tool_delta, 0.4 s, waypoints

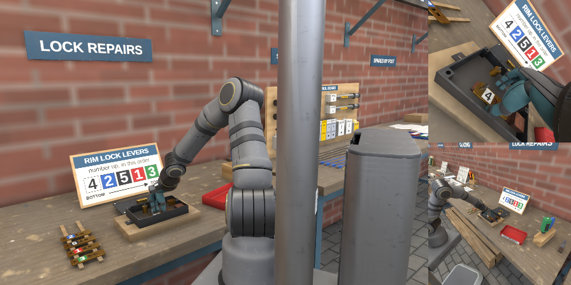R -200 426 930, -1 100 1, -60 -1 80, 46, tips 12 8 105, 20 67 105, 6 67 105. Base. Camera 1352, -1 20 98, 100 3 0

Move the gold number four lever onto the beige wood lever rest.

R500500500500500500493t501499500i500492500m500492500 B500500500
